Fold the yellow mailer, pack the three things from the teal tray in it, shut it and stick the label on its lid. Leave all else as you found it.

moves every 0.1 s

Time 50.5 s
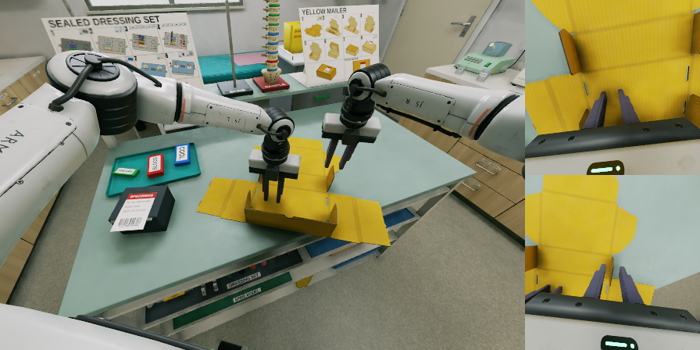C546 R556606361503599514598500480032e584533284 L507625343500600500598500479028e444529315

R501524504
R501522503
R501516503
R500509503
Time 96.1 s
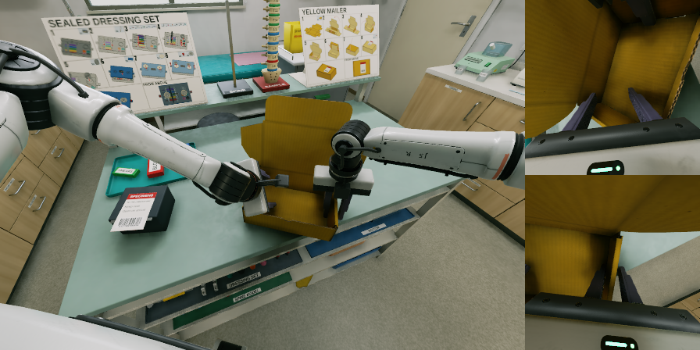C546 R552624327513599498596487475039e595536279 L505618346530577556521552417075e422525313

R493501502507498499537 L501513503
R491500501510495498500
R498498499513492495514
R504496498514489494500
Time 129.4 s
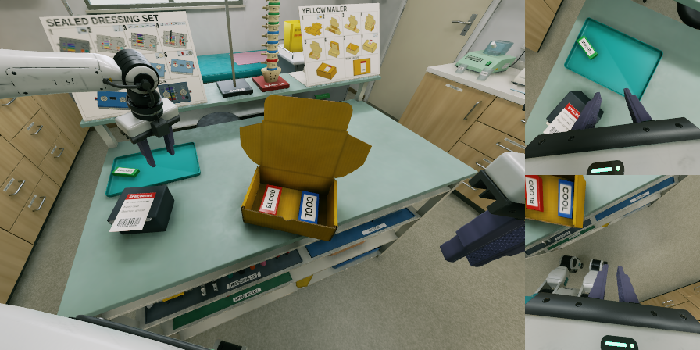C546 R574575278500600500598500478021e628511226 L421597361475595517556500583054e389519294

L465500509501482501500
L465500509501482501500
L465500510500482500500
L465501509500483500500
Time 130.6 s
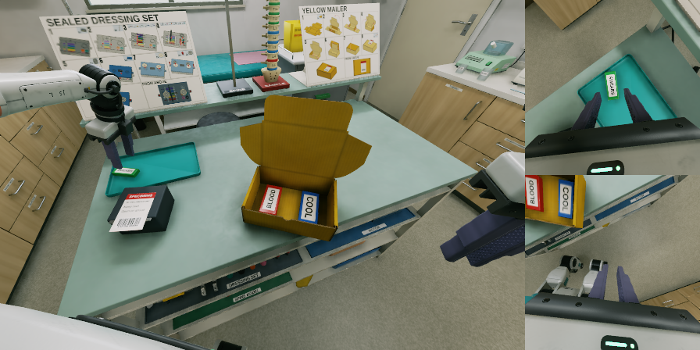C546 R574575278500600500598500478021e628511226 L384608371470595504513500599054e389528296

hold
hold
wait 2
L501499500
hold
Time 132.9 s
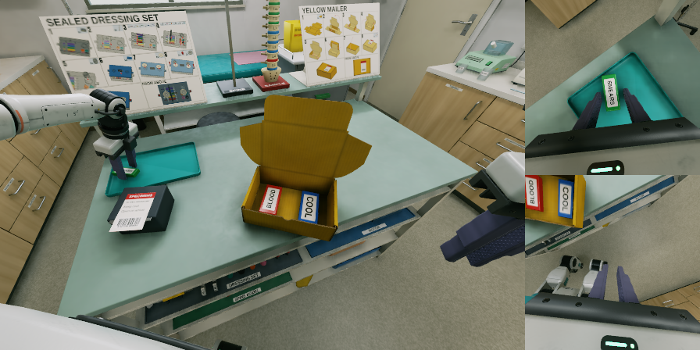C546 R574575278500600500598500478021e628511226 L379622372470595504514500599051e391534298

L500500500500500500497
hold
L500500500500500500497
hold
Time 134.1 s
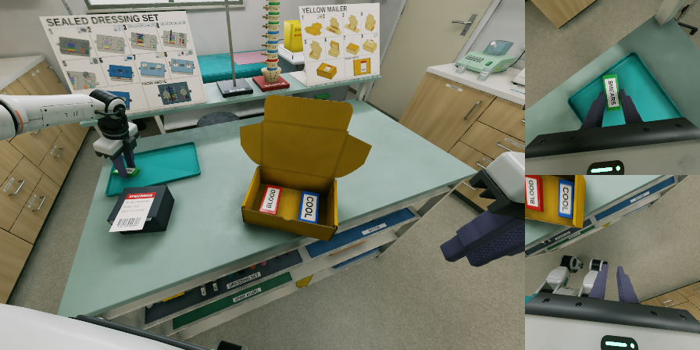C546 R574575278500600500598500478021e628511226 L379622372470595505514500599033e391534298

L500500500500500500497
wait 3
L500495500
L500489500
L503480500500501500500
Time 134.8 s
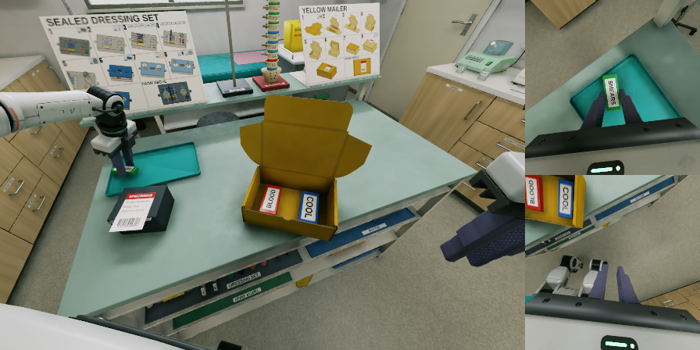C546 R574575278500600500598500478021e628511226 L379619372470595504514500599033e391533298

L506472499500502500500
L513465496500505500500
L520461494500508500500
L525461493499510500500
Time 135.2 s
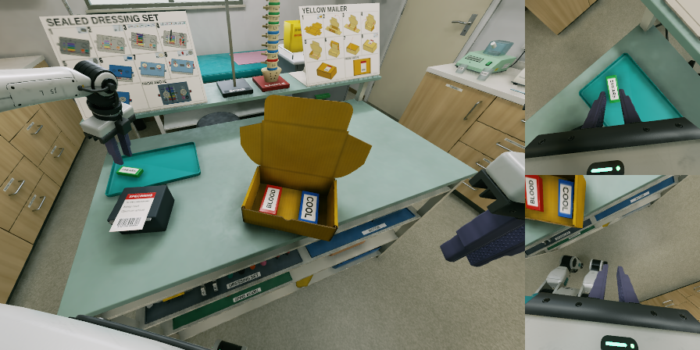C546 R574575278500600500598500478021e628511226 L386603370470595508523499597031e387526294

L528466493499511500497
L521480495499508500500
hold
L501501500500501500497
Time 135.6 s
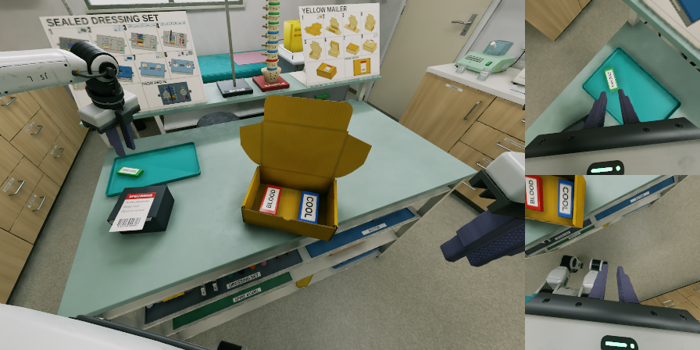C546 R574575278500600500598500478021e628511226 L393596368471595510532500595025e386523292

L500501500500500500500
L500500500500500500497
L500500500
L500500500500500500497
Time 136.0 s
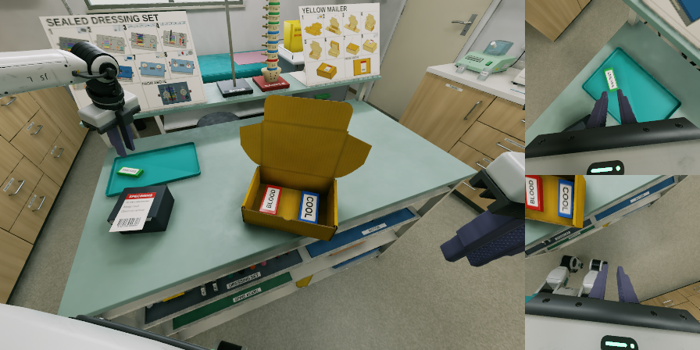C546 R574575278500600500598500478021e628511226 L393596368471595510533500594019e386523292

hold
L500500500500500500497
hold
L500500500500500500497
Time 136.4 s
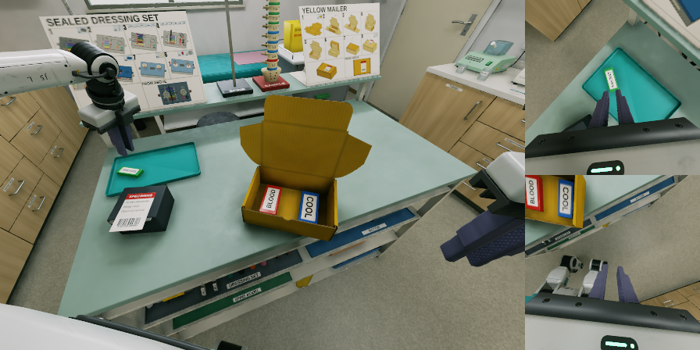C546 R574575278500600500598500478021e628511226 L393596368471595510533500594013e386523292

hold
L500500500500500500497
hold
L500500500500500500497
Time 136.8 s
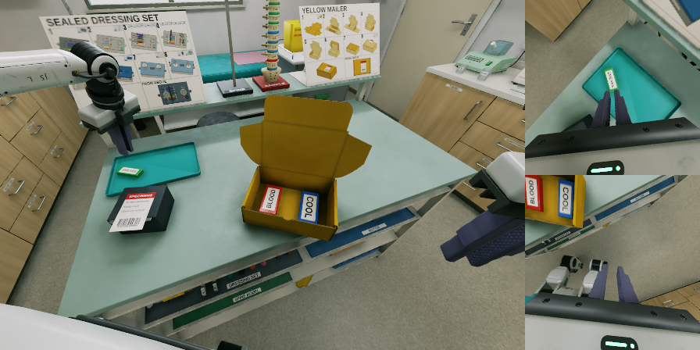C546 R574575278500600500598500478021e628511226 L393596368471595510533500594004e386523292

hold
L500501500500500500540
L498502501500499500540
L497505501500498500540
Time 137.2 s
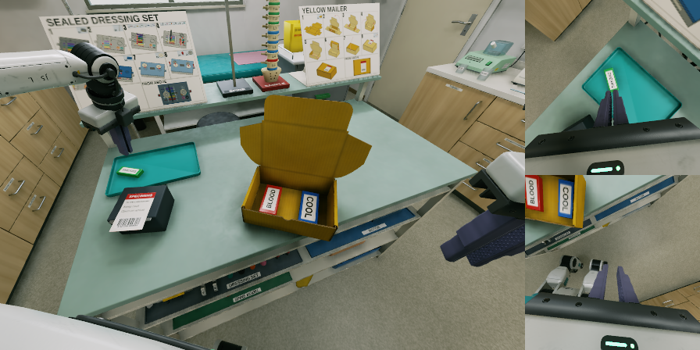C546 R574575278500600500598500478021e628511226 L392597368471595510532500595010e386523292

L495509502500497500540
L492513503500496500535
L490514503500495500500
L490514503500495500500
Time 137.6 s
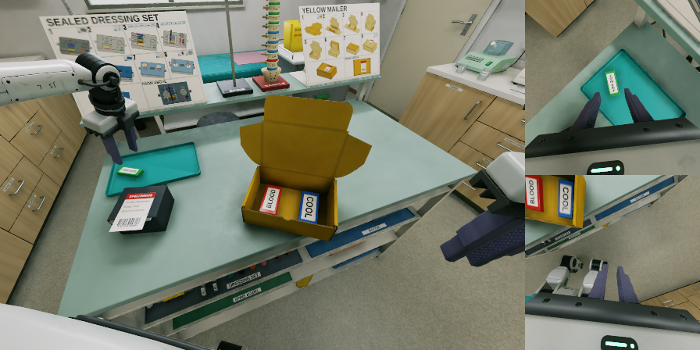C546 R574575278500600500598500478021e628511226 L389602369470595508525500597056e387525293

L491514503500495500500
L491514503500495500500
L493510502
L496506501500498500500
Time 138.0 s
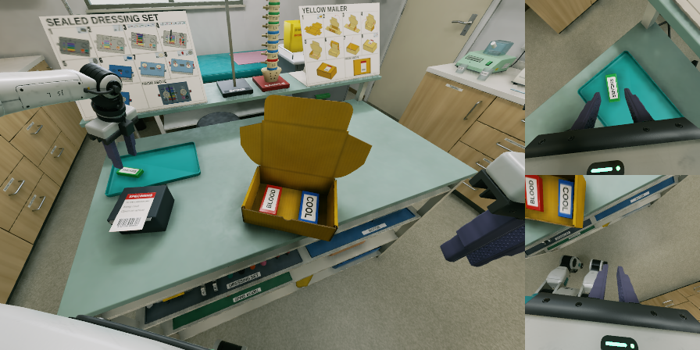C546 R574575278500600500598500478021e628511226 L386608370470595506520500598056e388527295

L498502501
hold
L500500500
hold
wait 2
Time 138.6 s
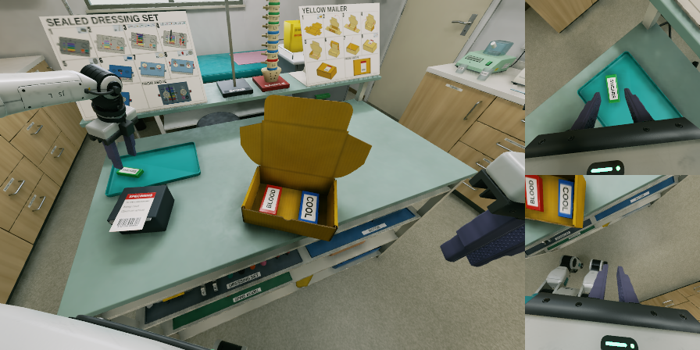C546 R574575278500600500598500478021e628511226 L385608371470595506519500598056e389528295

L499505500
L497511500
L494518501
L492522502501500500500
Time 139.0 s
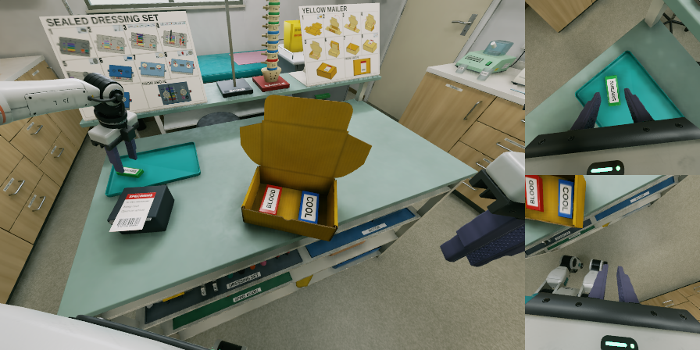C546 R574575278500600500598500478021e628511226 L383614371470595506519500598056e389530296

L493523502
L493520501
L496515501
L497509501
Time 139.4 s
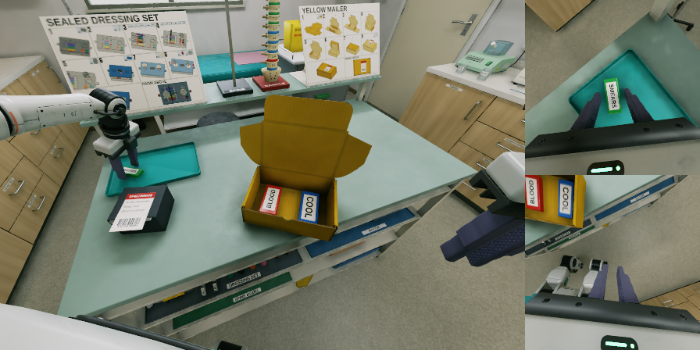C546 R574575278500600500598500478021e628511226 L381622371470595506519500598056e390534297

L499504501
hold
L500500500
L500500500500500500497
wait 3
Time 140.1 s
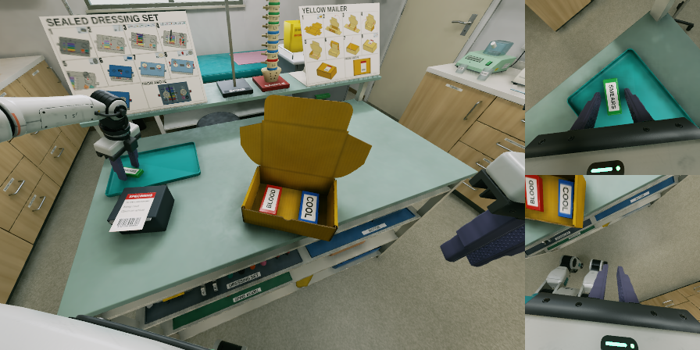C546 R574575278500600500598500478021e628511226 L381622372470595506519500598056e390534297

hold
L500500500500500500497
hold
L500500500500500500497
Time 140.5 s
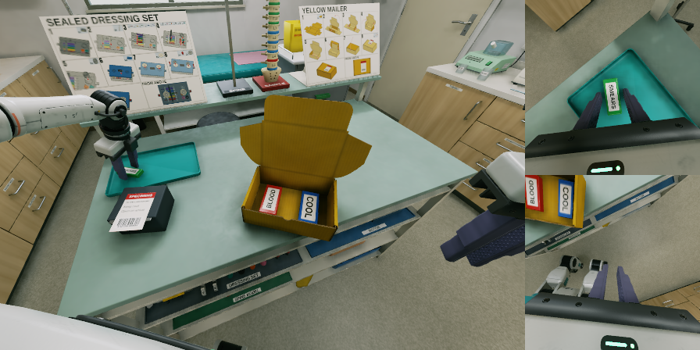C546 R574575278500600500598500478021e628511226 L381622372470595506519500598050e390534297

hold
L500500500500500500497
hold
L500500500500500500497
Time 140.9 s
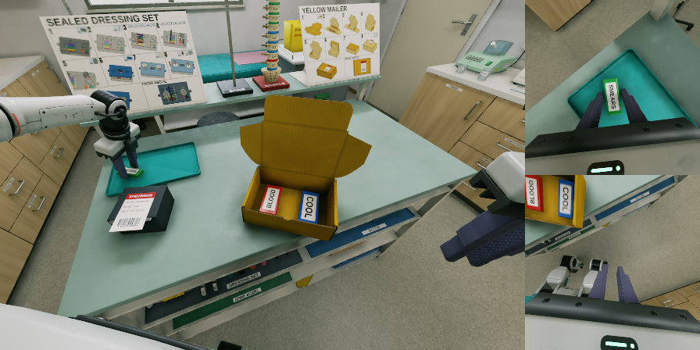C546 R574575278500600500598500478021e628511226 L381622372470595506519500598044e390534297

hold
L500500500500500500497
hold
L500500500500500500497
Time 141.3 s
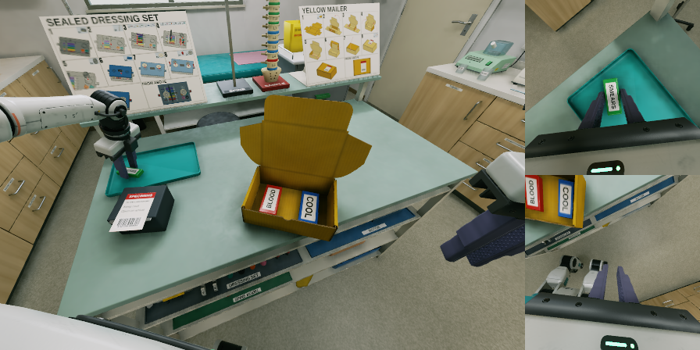C546 R574575278500600500598500478021e628511226 L381622372470595506519500598038e390534297

hold
L500500500500500500497
hold
L500500500500500500497
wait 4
L500495500
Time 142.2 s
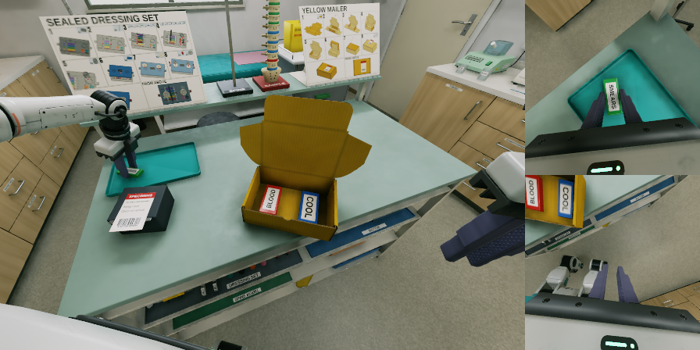C546 R574575278500600500598500478021e628511226 L381622372470595506519500598033e390534297

L500489500
L502481499500501500500
L506474498500503500500
L513466496500505500500
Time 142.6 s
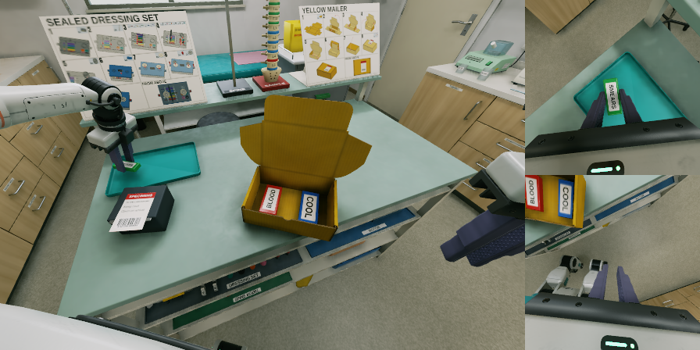C546 R574575278500600500598500478021e628511226 L383613371470595507522499598033e388531295

L519462495500507500500e494481492
L523462494500509500500
L527465493499511500500
L531476491499513500500
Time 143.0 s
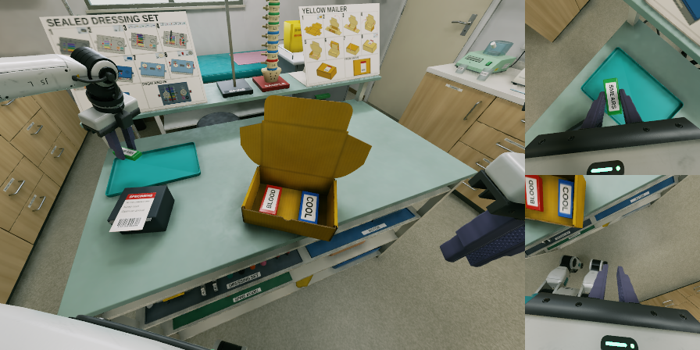C546 R574575278500600500598500478021e628511226 L394597368472595512537499593033e385524291

L536487491500515500500
L539495490500516500500
L541499489499517500500
L542500490499518500500e504494502
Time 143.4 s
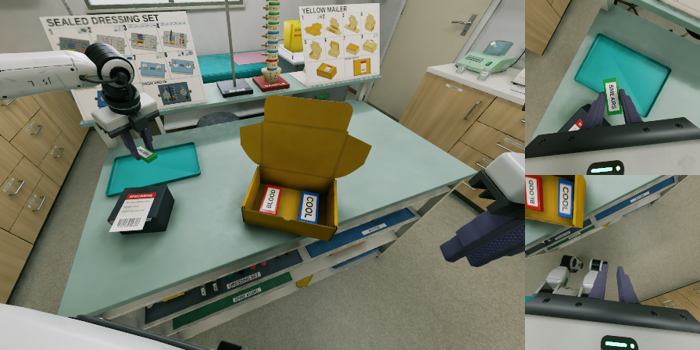C546 R574575278500600500598500478021e628511226 L411595363475595519559500581033e384522290

L542500490500518500500
L542500489500518500500
L542500489499518499500
L542500490499518499500
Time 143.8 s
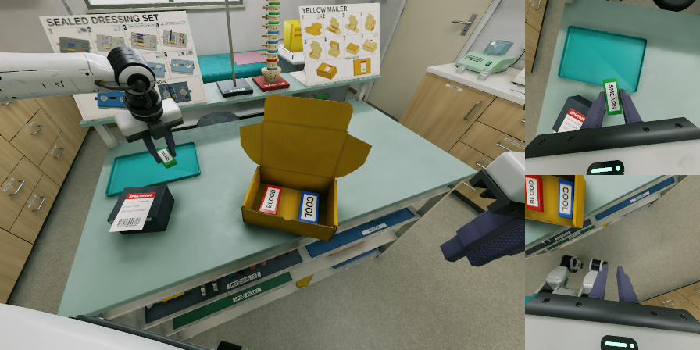C546 R574575278500600500598500478021e628511226 L430594359481595525579500561033e387520292

L542500490500518500500
L541500489500518500500e511494508
L542500489500517499500e512493508
L542500490500517499500
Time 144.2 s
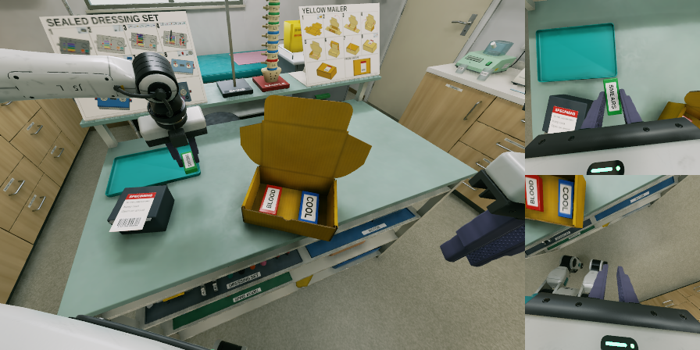C546 R574575278500600500598500478021e628511226 L448595354488595529592500538033e392518296

L542500490500518500500
L541500489499518500500
L541499489500518500500
L543499489500518500500
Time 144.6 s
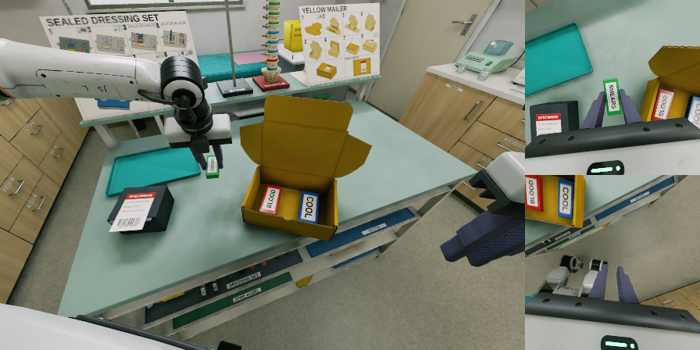C546 R574575278500600500598500478021e628511226 L467594349496595531599501511033e399516300

L544500489500518499500e523495511
L546500489500518499500e526494511
L549499488500517500500
L552500487500515500500
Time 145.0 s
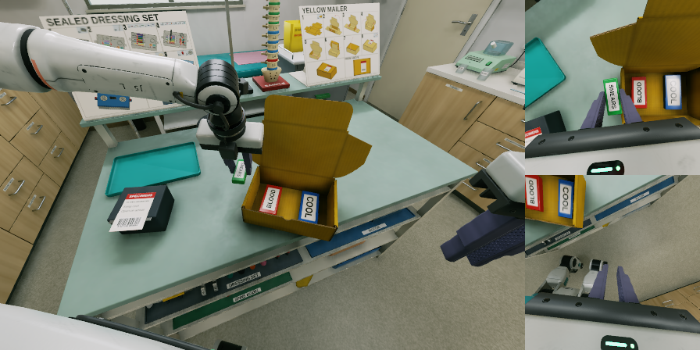C546 R574575278500600500598500478021e628511226 L488594344504595531599501485033e411514306

L554500486500512499500
L554500486499507499500
L553501487
L546506490e545499505
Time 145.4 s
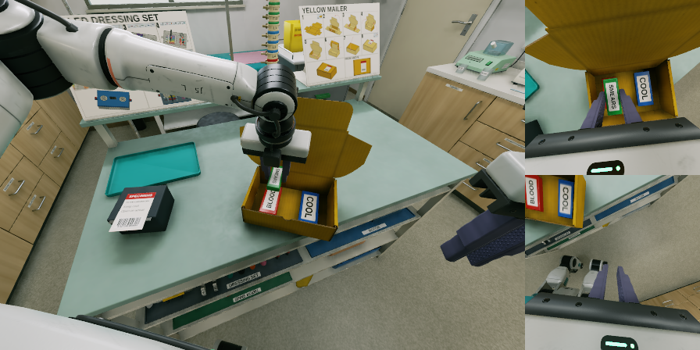C546 R574575278500600500598500478021e628511226 L511595338507595530597500476033e431514311

L536511494e536502503
L523511497e523506502
L513509499
L505505500
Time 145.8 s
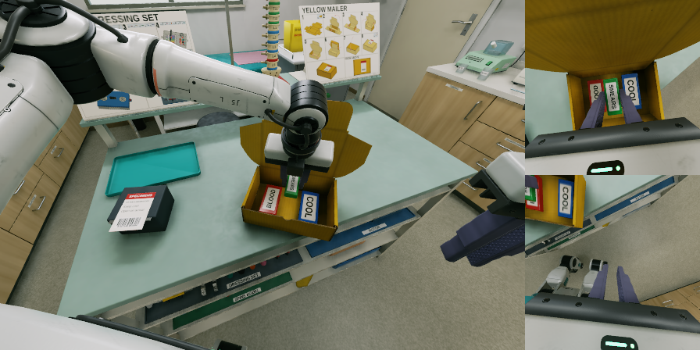C546 R574575278500600500598500478021e628511226 L520599336507595530597500476033e443516311

L501501500501501500500
hold
hold
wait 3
L499500501
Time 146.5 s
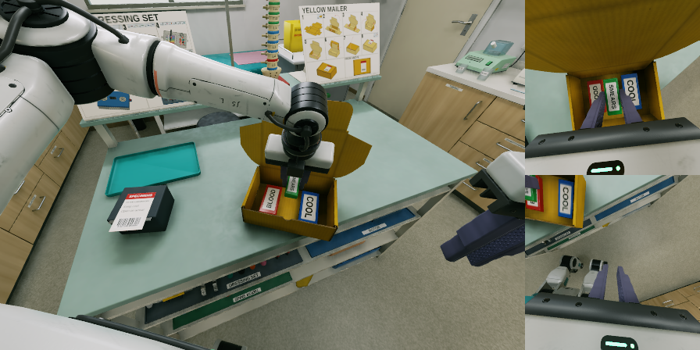C546 R574575278500600500598500478021e628511226 L520599336507595530597500475033e443516312

hold
L500500500
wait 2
L500506500
L500514500
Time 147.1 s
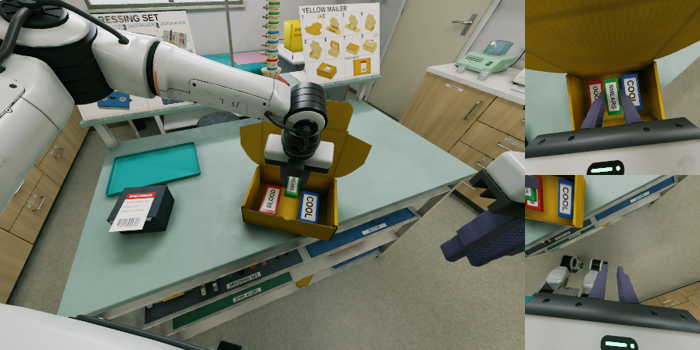C546 R574575278500600500598500478021e628511226 L520600337507595531597500475033e443517312

L500525500
L499533500
L499534500
L499530500
